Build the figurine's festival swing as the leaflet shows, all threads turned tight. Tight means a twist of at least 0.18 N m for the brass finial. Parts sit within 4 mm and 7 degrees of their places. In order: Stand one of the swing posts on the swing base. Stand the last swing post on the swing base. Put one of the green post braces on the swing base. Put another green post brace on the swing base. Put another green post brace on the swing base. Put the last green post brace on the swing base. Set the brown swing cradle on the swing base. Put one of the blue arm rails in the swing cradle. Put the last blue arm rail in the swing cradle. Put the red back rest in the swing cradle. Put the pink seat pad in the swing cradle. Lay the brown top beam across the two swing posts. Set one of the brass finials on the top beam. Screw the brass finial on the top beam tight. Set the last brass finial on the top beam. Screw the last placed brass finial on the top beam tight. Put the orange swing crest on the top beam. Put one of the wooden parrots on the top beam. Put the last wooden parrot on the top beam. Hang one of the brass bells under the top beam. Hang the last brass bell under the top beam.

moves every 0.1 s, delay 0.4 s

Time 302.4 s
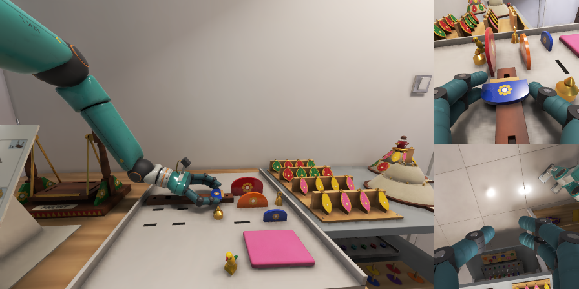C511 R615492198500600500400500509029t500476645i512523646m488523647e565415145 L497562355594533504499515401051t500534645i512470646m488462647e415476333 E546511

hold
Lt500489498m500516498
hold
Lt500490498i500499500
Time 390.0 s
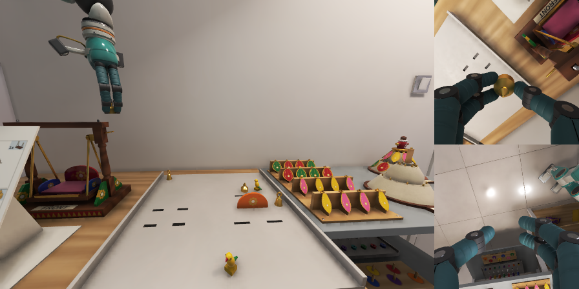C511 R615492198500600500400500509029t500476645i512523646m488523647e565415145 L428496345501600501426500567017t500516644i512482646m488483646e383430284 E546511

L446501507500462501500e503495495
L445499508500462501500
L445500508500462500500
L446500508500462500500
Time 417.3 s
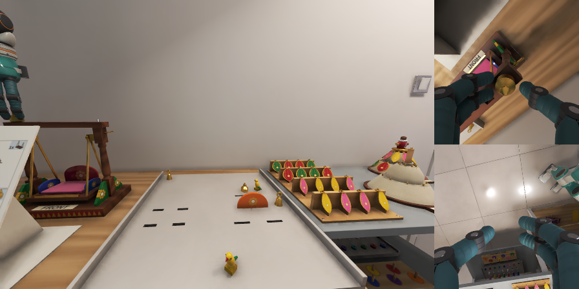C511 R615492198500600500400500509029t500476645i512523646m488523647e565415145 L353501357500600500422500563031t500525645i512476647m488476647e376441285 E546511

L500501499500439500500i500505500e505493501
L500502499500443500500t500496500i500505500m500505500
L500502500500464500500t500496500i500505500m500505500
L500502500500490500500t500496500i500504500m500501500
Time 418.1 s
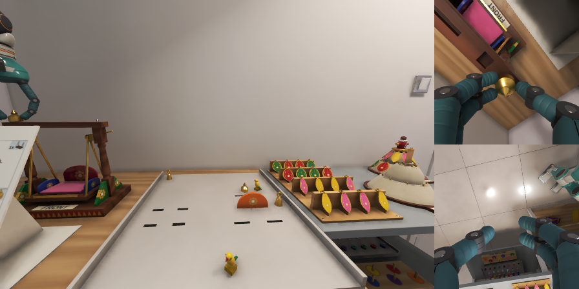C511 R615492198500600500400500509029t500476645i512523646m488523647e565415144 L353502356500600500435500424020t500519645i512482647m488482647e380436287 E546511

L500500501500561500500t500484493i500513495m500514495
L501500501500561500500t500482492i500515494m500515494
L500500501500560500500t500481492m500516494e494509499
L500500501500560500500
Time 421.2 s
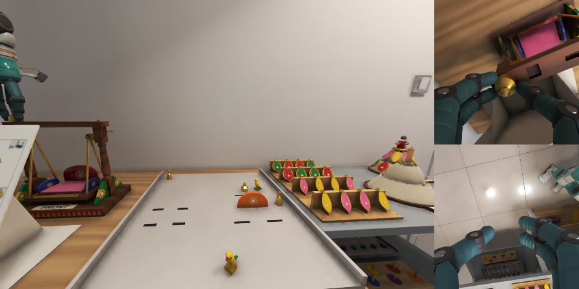C511 R615492198500600500400500509029t500476645i512523646m488523647e565415144 L354502356500600500592500460023t500521645i512480646m488480646e372450283 E546511

L500498500500476500500e500500500
L500497501500454500500
L500498501500443500500
L500499501500441500500e502494502
L500500501500441500500
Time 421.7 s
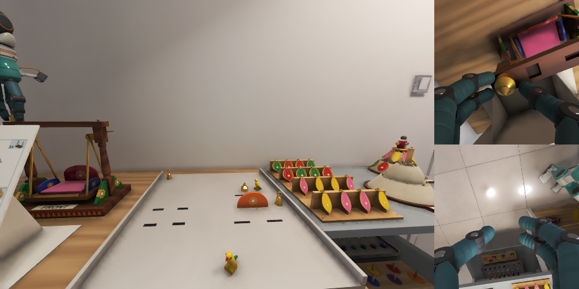C511 R615492198500600500400500509029t500476645i512523646m488523647e565415144 L354502356500600500593500462029t500524645i512477646m488477646e372450283 E546511

L499500501500440500500
L499500501499440500500e503495503
L499500501499441500500
L499500500500441500500
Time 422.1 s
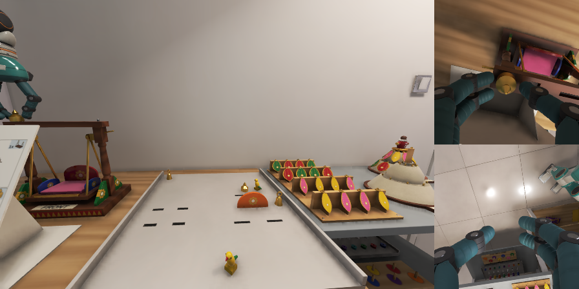C511 R615492198500600500400500509029t500476645i512523646m488523647e565415144 L354501356500600500593500536031t500524645i512477646m488477646e373448284 E546511

L499500500500440501500e503494500
L499499500500440500500
L499500500500441500500
L499500499500441500500
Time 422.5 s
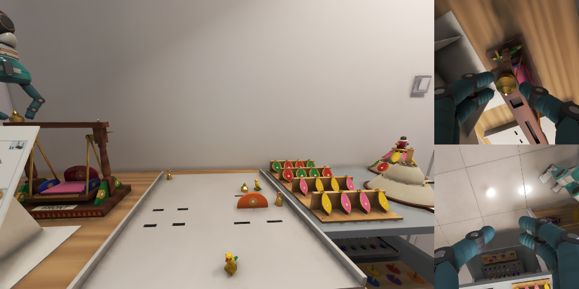C511 R615492198500600500400500509029t500476645i512523646m488523647e565415144 L353501357500600500532500595031t500524645i512477646m488477646e374446285 E546511

L500500499500441500500e504495501
L500500499500440500500
L500500500500440500500
L499499499500440500500e504493501
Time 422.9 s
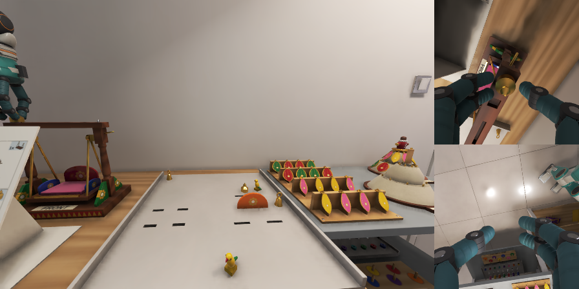C511 R615492198500600500400500509029t500476645i512523646m488523647e565415145 L353501357500600500448500585031t500524645i512477646m488477646e375443285 E546511

L500500499500441500500t500497500i500503500m500504500
L500501499500441500500t500496500i500504500m500505500
L500502499500445500500
L501502499500465500500t500496500i500504500m500505500e502497501
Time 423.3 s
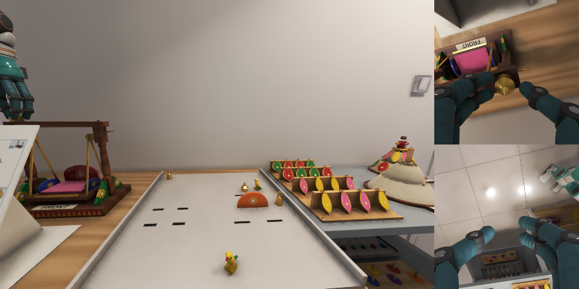C511 R615492198500600500400500509029t500476645i512523646m488523647e565415144 L353501356500600500401500515031t500524645i512477646m488477646e378439286 E546511

L500501499500491500500i500504500
L499501500500522500500t500496501i500504501m500499500
L499501501500546500500t500497499i500502499m500503499
L500501501500558500500t500490496i500508497m500509497
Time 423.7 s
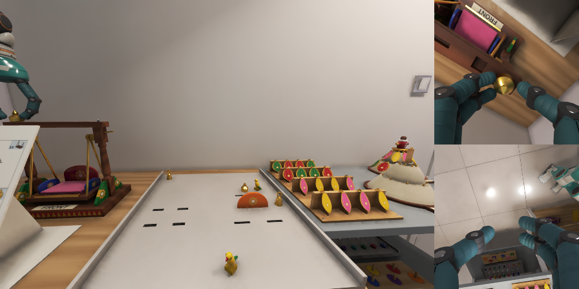C511 R615492198500600500400500509029t500476645i512523646m488523647e565415144 L353502356500600500424500435024t500521645i512480646m488480647e380436287 E546511

L500500501500560500500t500488495i500510496m500512496e493510498
L500500501500560500500t500489495
L500500501500560500500t500486495i500512496m500513496
L500500500500561500500m500512496
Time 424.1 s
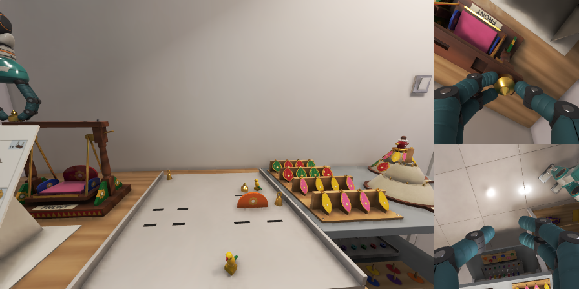C511 R615492198500600500400500509029t500476645i512523646m488523647e565415144 L353502356500600500411500454020t500518646i512482647m488482647e379437286 E546511

L501500500500561500500e494508499
L501500501500560500500t500486494m500512496
L501500501500560500500
L500500500500560500500
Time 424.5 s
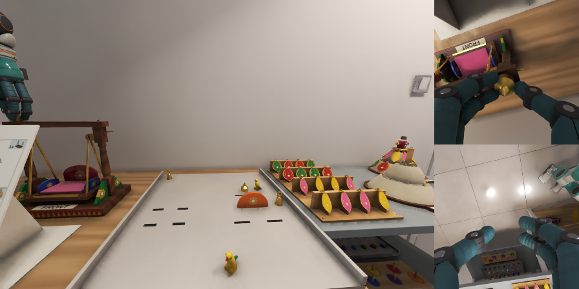C511 R615492198500600500400500509029t500476645i512523646m488523647e565415144 L353502357500600500408500539017t500517645i512483646m488484646e377441286 E546511

L501500500500560500500t500487495i500510496m500511496e495508498
L501500499500560500500
L501500499500560500500
L500500499500560500500e497507498
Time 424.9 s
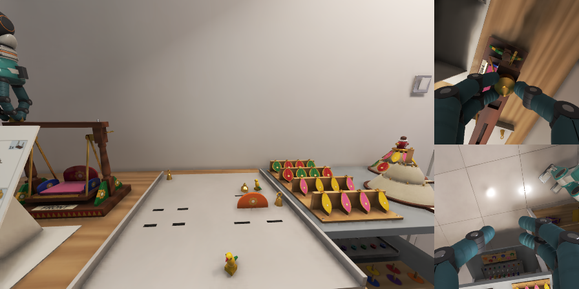C511 R615492198500600500400500509029t500476645i512523646m488523647e565415144 L353502357500600500472500596017t500517645i512483646m488484646e375444285 E546511

L501500500500561500500t500490496i500509497m500509497
L500500500500561500500
L500500499500560500500t500489496m500510497e497507498
L500500498500560499500
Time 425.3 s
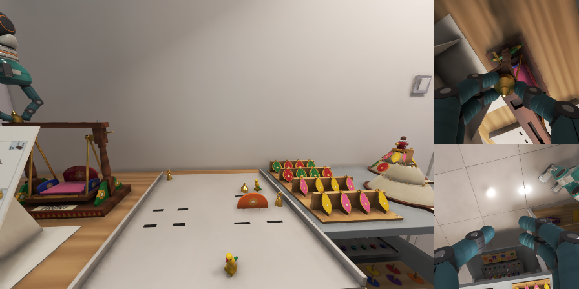C511 R615492198500600500400500509029t500476645i512523646m488523647e565415144 L354502357500600500557500582017t500517645i512483646m488484646e373447284 E546511

L500500499500556499500
L500500500500536500500
L500500500t500488495
hold
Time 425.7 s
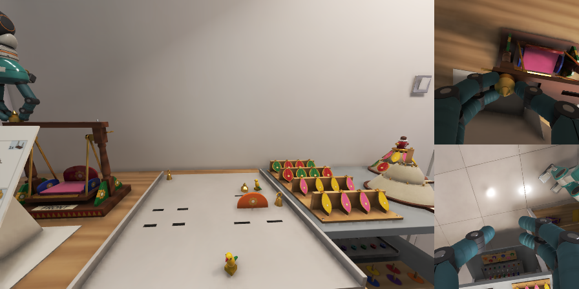C511 R615492198500600500400500509029t500476645i512523646m488523647e565415144 L354502356500600500600500508017t500517645i512483646m488484646e372449284 E546511

L500500500500500500500
Lt500491497i500507498m500507498
Lt500497499i500502499m500503499
Lt500501500i500499500m500499500
